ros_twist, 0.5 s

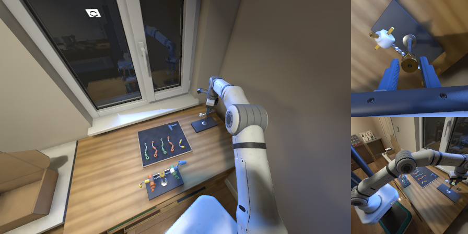R 533 541 961, 0 0 -100, 85 53 0, 33. Base. Head 52 47. Camera -27 213 1547, 42 53 -73, 78 -62 0

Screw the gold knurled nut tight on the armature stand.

twist: {linear: {x: 0.001, y: 0.001, z: 0.000}, angular: {x: 0.00, y: 0.00, z: 2.09}}
gripper: {position: 0.033}
cmd_vel: {linear: {x: 0.000, y: 0.000}, angular: {z: 0.000}}
head: {pan: 0.00, tilt: 0.00}
